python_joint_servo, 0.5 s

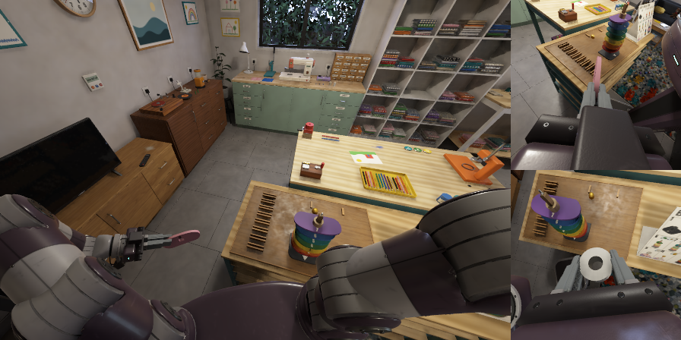R joints 101 -8 24 120 -143 -56 -123, 123 -454 415, 51 -1 -86, -2 -100 -1, 51. L joints 49 31 23 107 -132 -75 16, 332 262 329, 20 -87 -45, -97 -23 1, 8. Torso joints 793. Base. Camera 22 -11 933, 72 -10 -69, -14 -99 0
right.servo_j([1.758, -0.145, 0.422, 2.088, -2.500, -0.984, -2.152])
right.gripper.move(0.051)
left.servo_j([0.863, 0.542, 0.405, 1.871, -2.306, -1.305, 0.274])
left.gripper.move(0.008)
torso.move(0.793)
base.move(0.000, 0.000, 0.000)

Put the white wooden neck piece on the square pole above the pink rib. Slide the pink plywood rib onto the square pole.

right.gripper.move(0.041)
left.servo_j([0.863, 0.543, 0.405, 1.870, -2.306, -1.306, 0.274])
left.gripper.move(0.000)
base.move(0.002, 0.004, 0.068)
